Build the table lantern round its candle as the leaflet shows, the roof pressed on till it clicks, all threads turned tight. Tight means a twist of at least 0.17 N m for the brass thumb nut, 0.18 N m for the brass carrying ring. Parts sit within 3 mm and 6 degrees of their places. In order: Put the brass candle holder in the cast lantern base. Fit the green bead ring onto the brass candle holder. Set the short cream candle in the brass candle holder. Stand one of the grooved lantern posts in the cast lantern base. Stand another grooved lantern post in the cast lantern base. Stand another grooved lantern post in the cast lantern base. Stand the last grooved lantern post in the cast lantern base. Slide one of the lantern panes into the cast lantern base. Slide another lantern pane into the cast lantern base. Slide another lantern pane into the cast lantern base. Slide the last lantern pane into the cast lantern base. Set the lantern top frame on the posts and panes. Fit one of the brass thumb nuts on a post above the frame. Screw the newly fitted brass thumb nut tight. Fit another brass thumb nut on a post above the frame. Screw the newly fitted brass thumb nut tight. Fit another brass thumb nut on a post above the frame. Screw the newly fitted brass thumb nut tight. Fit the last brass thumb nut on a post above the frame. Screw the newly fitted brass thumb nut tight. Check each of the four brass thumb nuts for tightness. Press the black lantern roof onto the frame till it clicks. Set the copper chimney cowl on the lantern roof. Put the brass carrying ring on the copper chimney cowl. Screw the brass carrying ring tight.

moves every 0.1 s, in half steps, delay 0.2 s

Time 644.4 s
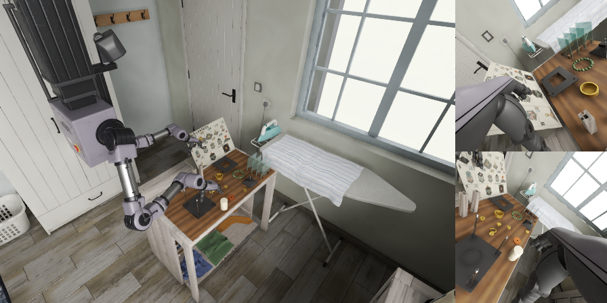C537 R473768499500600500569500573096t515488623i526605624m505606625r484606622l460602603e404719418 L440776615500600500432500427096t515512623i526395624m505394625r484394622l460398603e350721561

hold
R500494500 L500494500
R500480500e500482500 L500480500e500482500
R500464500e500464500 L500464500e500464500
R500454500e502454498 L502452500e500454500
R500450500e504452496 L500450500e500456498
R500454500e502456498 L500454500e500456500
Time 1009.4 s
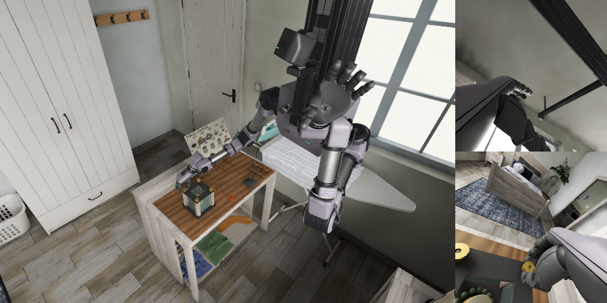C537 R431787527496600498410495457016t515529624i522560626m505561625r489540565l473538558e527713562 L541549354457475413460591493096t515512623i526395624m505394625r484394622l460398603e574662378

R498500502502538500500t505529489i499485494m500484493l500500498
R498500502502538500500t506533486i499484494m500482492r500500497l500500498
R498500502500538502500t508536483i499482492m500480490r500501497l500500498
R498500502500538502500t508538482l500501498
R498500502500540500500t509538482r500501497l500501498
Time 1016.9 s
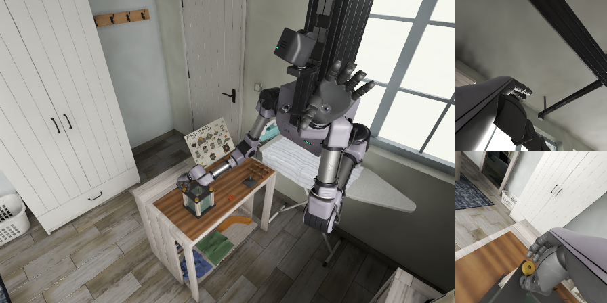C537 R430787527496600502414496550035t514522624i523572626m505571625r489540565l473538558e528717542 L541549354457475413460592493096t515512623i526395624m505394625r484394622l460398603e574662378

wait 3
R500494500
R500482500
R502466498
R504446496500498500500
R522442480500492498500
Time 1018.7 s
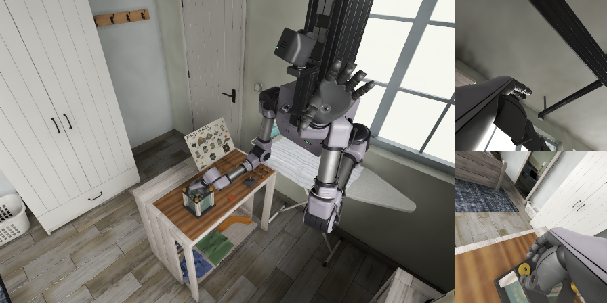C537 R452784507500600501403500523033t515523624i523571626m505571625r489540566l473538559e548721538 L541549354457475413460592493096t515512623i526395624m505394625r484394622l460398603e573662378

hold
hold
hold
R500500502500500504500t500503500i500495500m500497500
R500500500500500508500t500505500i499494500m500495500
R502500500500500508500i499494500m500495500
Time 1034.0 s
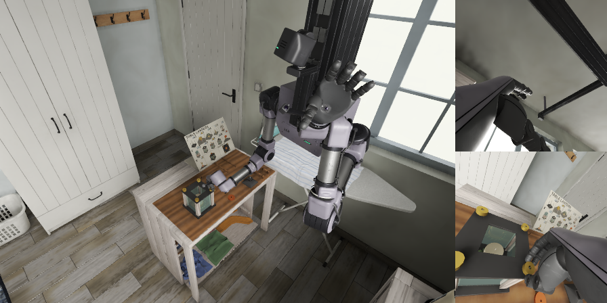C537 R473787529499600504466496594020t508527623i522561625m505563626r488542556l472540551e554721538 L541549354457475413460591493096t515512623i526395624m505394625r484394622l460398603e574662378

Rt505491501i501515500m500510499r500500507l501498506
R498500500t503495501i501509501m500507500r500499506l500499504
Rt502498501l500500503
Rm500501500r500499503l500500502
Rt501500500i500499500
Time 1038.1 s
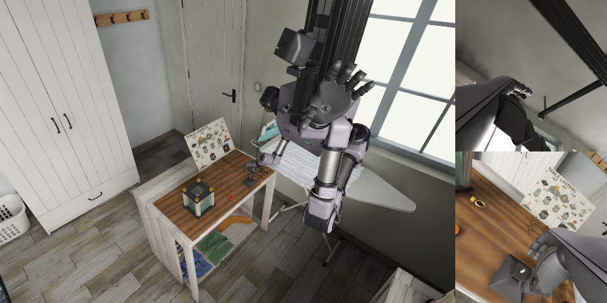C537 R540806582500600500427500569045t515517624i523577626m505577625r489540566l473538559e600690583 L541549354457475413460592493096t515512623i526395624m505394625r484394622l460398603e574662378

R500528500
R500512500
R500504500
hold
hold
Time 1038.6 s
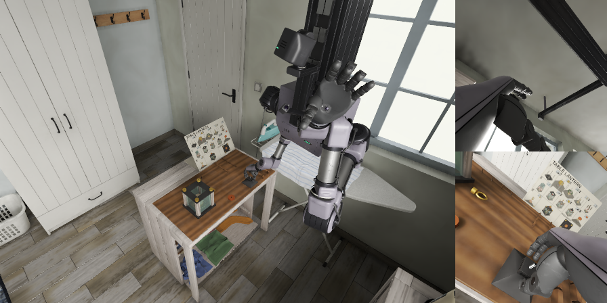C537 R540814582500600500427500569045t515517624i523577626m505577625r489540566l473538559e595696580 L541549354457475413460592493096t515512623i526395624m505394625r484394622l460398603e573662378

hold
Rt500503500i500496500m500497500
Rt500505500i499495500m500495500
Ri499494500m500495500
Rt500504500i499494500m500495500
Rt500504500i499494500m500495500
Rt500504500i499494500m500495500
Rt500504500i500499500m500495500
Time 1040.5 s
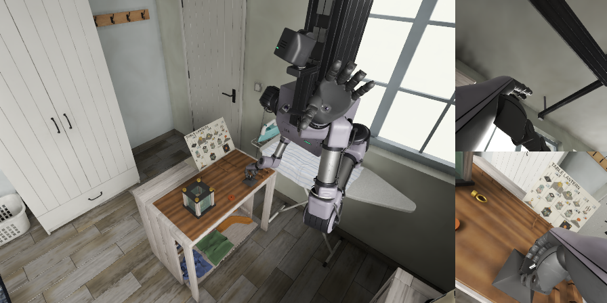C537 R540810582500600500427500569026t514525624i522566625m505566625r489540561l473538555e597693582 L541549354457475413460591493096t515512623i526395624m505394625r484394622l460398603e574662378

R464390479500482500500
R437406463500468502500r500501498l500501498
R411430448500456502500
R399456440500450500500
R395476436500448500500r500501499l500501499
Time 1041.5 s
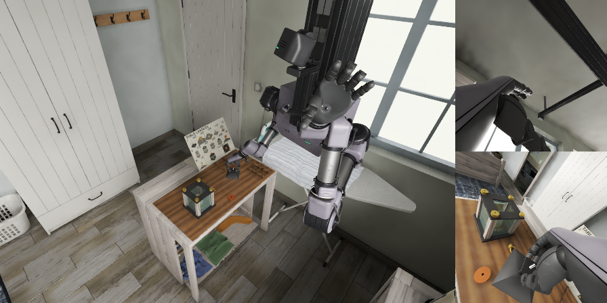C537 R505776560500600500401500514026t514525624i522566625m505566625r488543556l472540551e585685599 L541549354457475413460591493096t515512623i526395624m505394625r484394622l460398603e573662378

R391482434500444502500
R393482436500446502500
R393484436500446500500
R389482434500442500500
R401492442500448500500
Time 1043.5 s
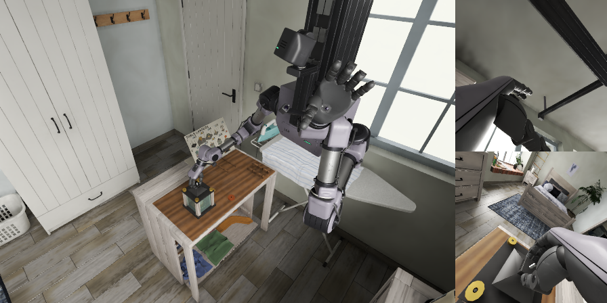C537 R452778527501600499431500427026t514525624i522566625m505566625r488543556l472540551e536705582 L541549354457475413460591493096t515512623i526395624m505394625r484394622l460398603e574662378

hold
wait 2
R500506500
R500510500
R500514502
R500518502
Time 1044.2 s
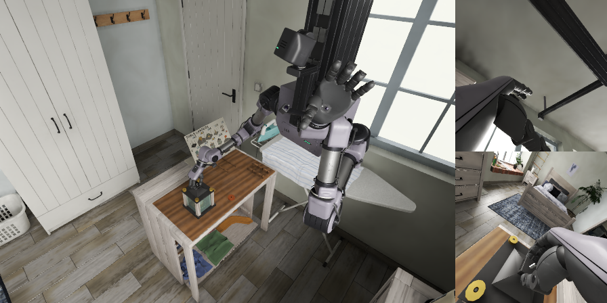C537 R452779527501600499431500427026t515525624i522566625m505566624r488543556l472540551e536706581 L541549354457475413460591493096t515512623i526395624m505394625r484394622l460398603e574662378

R502522502
R502524502
hold
hold
hold
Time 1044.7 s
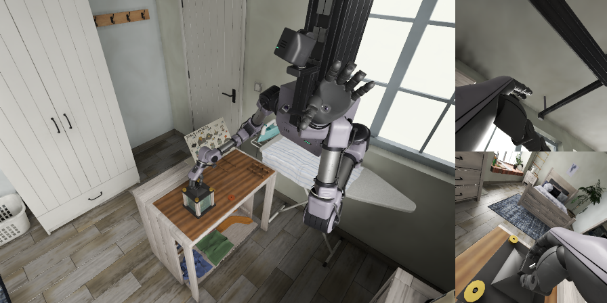C537 R452780527501600499431500427026t515523624i522564624m505564623r488543556l472540551e536707580 L541549354457475413460591493096t515512623i526395624m505394625r484394622l460398603e574662378

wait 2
R504516502
R504510502
R502506504
R502502502
R502498502
R502494502
hold
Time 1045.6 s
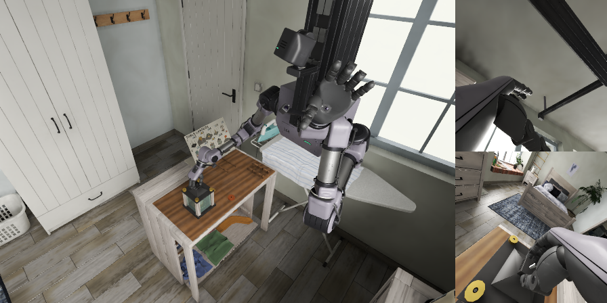C537 R452780527501600499431500427026t515523624i522565625m505565624r488543556l472540551e536707580 L541549354457475413460591493096t515512623i526395624m505394625r484394622l460398603e573662378

Rt503528491i499484495m500487495
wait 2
Rt502514497i499492498m500493498
Rt500499500i500499500m500499500
Ri500501500m500501500
hold
Rt500500499i500501500m500501500
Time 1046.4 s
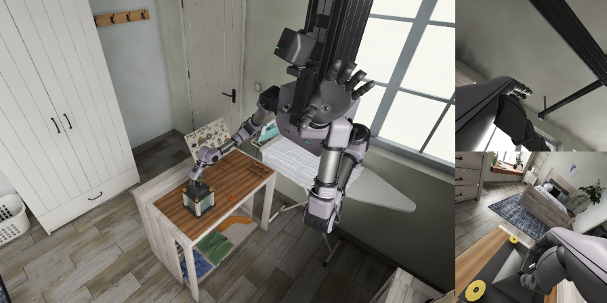C537 R452779527501600499431500427029t515523624i522567626m505567625r488543556l472540551e536706581 L541549354457475413460591493096t515512623i526395624m505394625r484394622l460398603e573662378

Rt500499500
Rt500495500i500505500m500504500r500500501
Rt500493500i501510499m500509499r500498505l500499504
Rt500495500i501508499m500508500r500499505l501497505
Rt500498500m500504500r500499505l501498506
Rr500499506l500499505
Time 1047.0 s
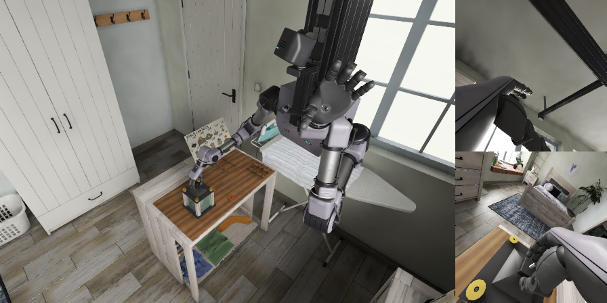C537 R452779527501600499431500427042t514517624i523575625m505574625r488541558l472539553e536706581 L541549354457475413460591493096t515512623i526395624m505394625r484394622l460398603e574662378

Ri500499500
Rt501501500l500500502
Rl500500501
Rr500500501
hold
R500496500
R500488500
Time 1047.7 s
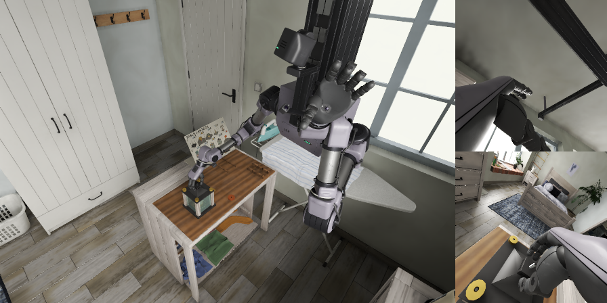C537 R452779527501600499431500427044t515517624i523576625m505576625r489540566l473538559e536706581 L541549354457475413460592493096t515512623i526395624m505394625r484394622l460398603e574662378

R500478500
R500464500
R500462500
R500472502
R500484500
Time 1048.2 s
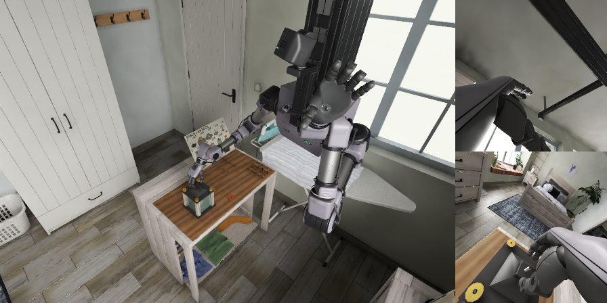C537 R452773527501600499431500427044t515517624i523576625m505576625r489540566l473538559e536704584 L541549354457475413460592493096t515512623i526395624m505394625r484394622l460398603e574662378

hold
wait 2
Rt500499501i500502501
Rt500493501i501509502m500491497
Rt500483501i502518502m500475480
Rt500476499i502521500m500469460
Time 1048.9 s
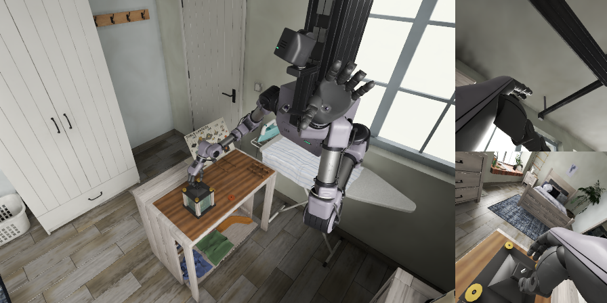C537 R452770527501600499431500427045t515517624i523577625m505576625r489540566l473538559e535702587 L541549354457475413460592493096t515512623i526395624m505394625r484394622l460398603e574662378

Rt500477498i502519498m500480460
Rm500491474
Rm500499488
Rm500499494
Ri500501500m500500495
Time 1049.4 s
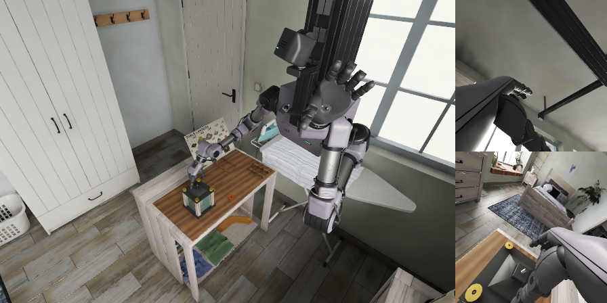C537 R452770527501600499431500427070t515488623i526604625m505544580r489540566l473538559e535702587 L541549354457475413460591493096t515512623i526395624m505394625r484394622l460398603e574662378

Rt500505501i500498500
R500490500500502500500t500508501i499494501m500500499
R502478500t500511501i499492500
R520466508500512500500t500511500i499492499
R546460517500530500500t500511496
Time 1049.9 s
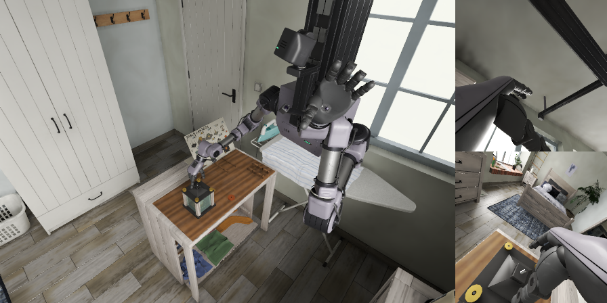C537 R452769527501600499431500428061t515494624i525597627m505543574r489540566l473538559e535701587 L541549354457475413460592493096t515512623i526395624m505394625r484394622l460398603e574662378

R576486527500548500500t500511491i500494497
R599524534500562500500t500506494i500495496
R613552538500570500500t500503494i500494493
R615560540502574500500i500495493
R611560538502572500500t500503499i500497500
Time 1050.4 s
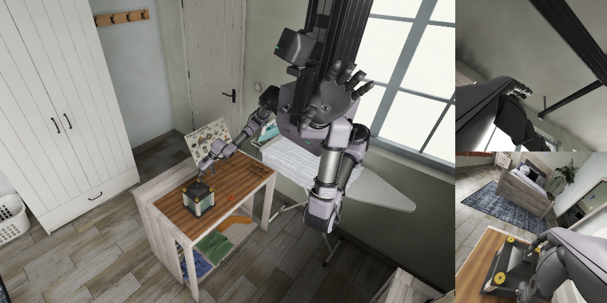C537 R469767534501600499409500459040t515510617i524587623m505544574r489540566l473538559e549698594 L541549354457475413460592493096t515512623i526395624m505394625r484394622l460398603e574662378

R613564538502572502500t500500499i500501500
R603574536502566500500t500499501i500500499
R593590530502558500500t500499499i500499496
R568604523502544500500
R546616515500530500500
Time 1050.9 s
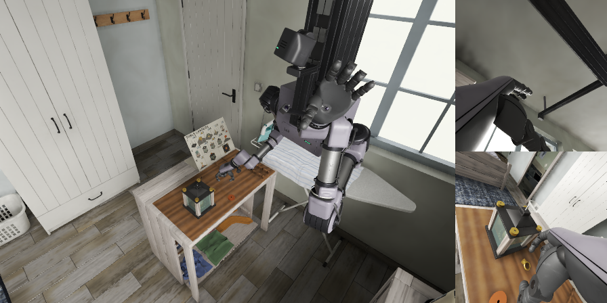C537 R497784544500600500402500521038t515510616i524583618m505544574r489540566l473538559e584703578 L541549354457475413460592493096t515512623i526395624m505394625r484394622l460398603e574662378

R522612510500516500500
R510606504500508500500
R504580502
R500550500
R500526502
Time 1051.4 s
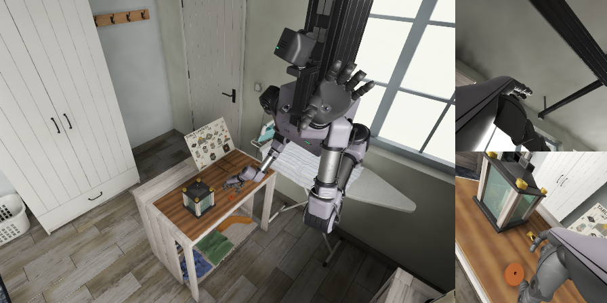C537 R506813547500600500408499539037t516511615i524582616m505544574r489540566l473538559e584710566 L541549354457475413460592493096t515512623i526395624m505394625r484394622l460398603e573662378

hold
hold
hold
R500508500
R500518500
R500530500
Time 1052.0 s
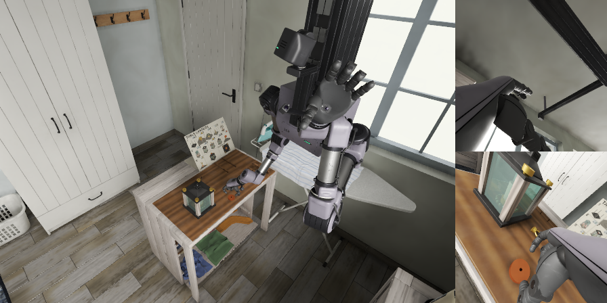C537 R506818547500600500408500539037t516511615i524582616m505544574r489540566l473538559e580712563 L541549354457475413460591493096t515512623i526395624m505394625r484394622l460398603e574662378

R500536500
R500532500
R500520500
hold
hold
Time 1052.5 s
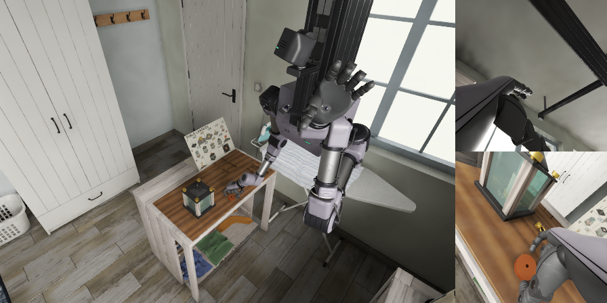C537 R506825547500600500408500539037t516511615i524582616m505544574r489540566l473538559e575715560 L541549354457475413460591493096t515512623i526395624m505394625r484394622l460398603e573662378

R500500500
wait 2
R500502500t500502498i500498498
R500504500t500505494i500495494
R500504500i500495494
R500506500t500504496i500496496
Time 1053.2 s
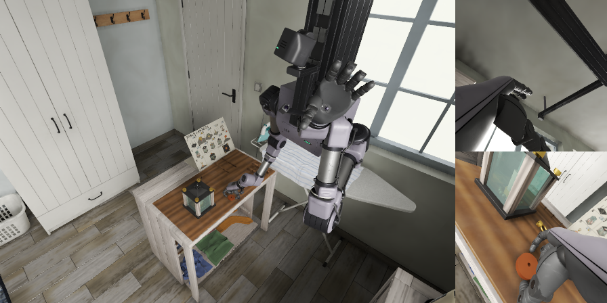C537 R506826547500600500408500539037t516511614i524582616m505544574r489540566l473538559e574715560 L541549354457475413460591493096t515512623i526395624m505394625r484394622l460398603e574662378

R500506500t500504499i500496499
R500506500t500504500i500495500
R500506500t500502500i500495500
Rt500503499i500499499
Rt501506499i500497499m500500498r500500499l500500499
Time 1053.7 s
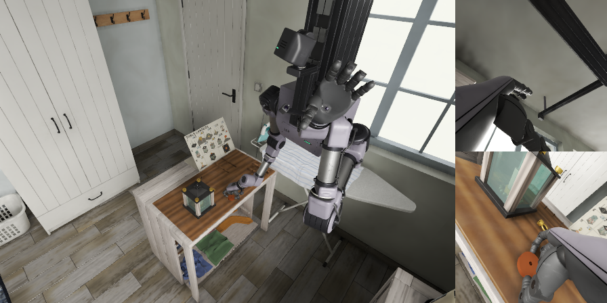C537 R506828547500600500408500540027t516517609i523575610m505544574r489540566l473538559e573716559 L541549354457475413460592493096t515512623i526395624m505394625r484394622l460398603e574662378

Rt501509498i500494498m500500497r500500497l500500497
R500502500t501509499m500500497
Ri500492498m500500497r500500497
R500496500m500500497r500500497l500500498
R500488500m500500497l500500498
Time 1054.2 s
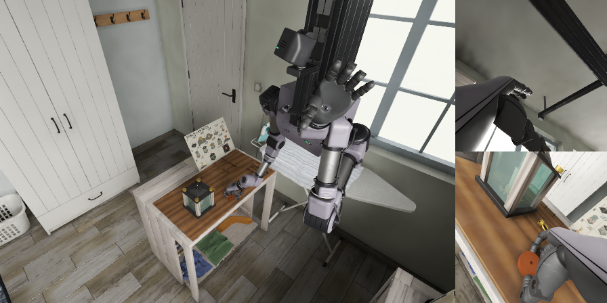C537 R506828547500600500408500539025t515519608i523574609m505544571r489540563l473538557e572716559 L541549354457475413460592493096t515512623i526395624m505394625r484394622l460398603e574662378

R500482500t501509498m500500497r500500497l500500498
R500478500m500500497r500501497l500501498
R498462500
R500442500m500500497r500501497l500501498
R500426500
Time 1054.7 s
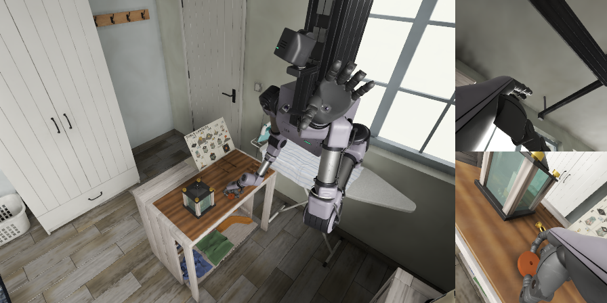C537 R506824547500600500408500539024t515519609i523574610m505544567r488541559l473538554e575715560 L541549354457475413460592493096t515512623i526395624m505394625r484394622l460398603e574662378

R496418500500498500500
R488414498500494500500m500501498r500501499l500501499
R480414494500488500500
R468420491500480500500
R456424487500472500500
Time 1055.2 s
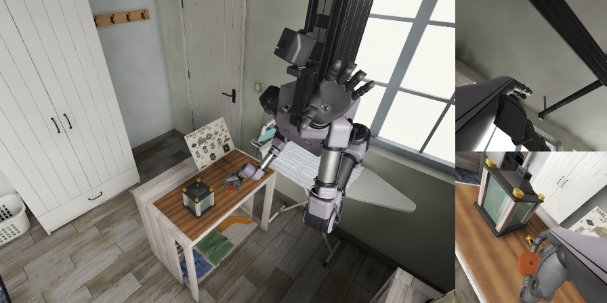C537 R505803546500600500407500537025t515519609i523574610m505544563r488542556l472539552e586708568 L541549354457475413460592493096t515512623i526395624m505394625r484394622l460398603e574662378

R444436481500464500500
R436446479500460500500
R426452477500456500500
R424458475500452500500
R422462473500450502500
